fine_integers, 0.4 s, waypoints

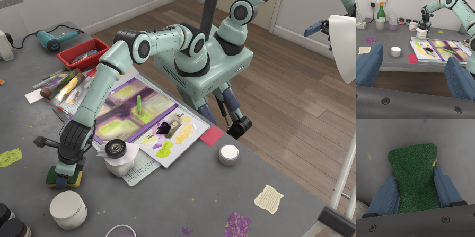R 15 -798 21, -29 -31 -90, -73 68 1, 51. L 317 82 275, -18 -98 -7, -98 18 0, 94. Camera 613 -851 778, -51 47 -72, 68 73 -1
1470,-79805,2128,10884,-24989,2352,5147,31662,8186,27456,11243,-13404,10435,9400

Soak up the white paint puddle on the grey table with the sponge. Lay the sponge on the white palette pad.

-3004,-77089,1866,10922,-25014,2449,5000,31665,8111,27459,11245,-13408,10429,9400
